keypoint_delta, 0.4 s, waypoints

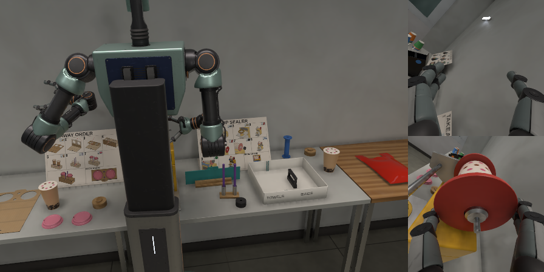R -222 671 1543, -96 26 10, -9 -64 76, 126, tips 0 -74 146, 12 75 146, -12 72 147. L -780 458 1517, -98 -10 19, 20 -72 66, 115, tips 0 67 145, 12 -65 147, -12 -65 147. Base. Camera 1760, -1 42 91, 100 3 0

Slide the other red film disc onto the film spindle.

R520493497501502501499502500t500492496i500507496m500507497 L501500500500496503499503497t500500500i500500500m500499500 B500500500
